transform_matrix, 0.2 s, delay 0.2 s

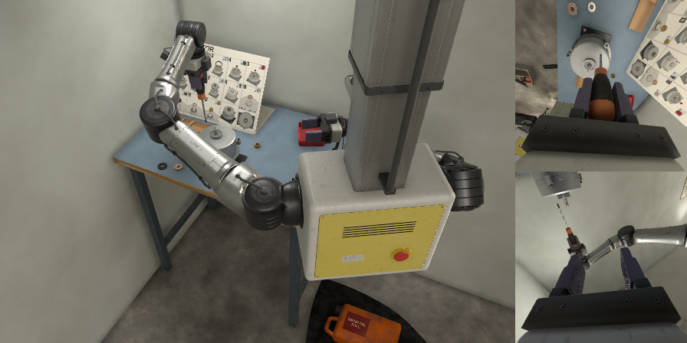R 452 63 1008, -3 100 0, -100 -3 0, 56. L 613 402 1117, 0 0 -100, 90 -43 0, 29. Base. Camera -668 272 1922, 72 -3 -69, -8 -100 -4
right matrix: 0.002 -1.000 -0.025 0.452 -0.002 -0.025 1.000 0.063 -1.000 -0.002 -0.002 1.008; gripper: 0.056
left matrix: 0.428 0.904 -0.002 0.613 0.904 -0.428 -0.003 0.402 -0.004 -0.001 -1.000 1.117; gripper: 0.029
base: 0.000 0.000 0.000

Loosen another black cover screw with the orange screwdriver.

right matrix: 0.001 -1.000 -0.025 0.452 -0.001 -0.025 1.000 0.063 -1.000 -0.001 -0.001 1.008
left matrix: 0.969 0.248 0.000 0.632 0.248 -0.969 -0.001 0.401 -0.001 0.001 -1.000 1.103; gripper: 0.023
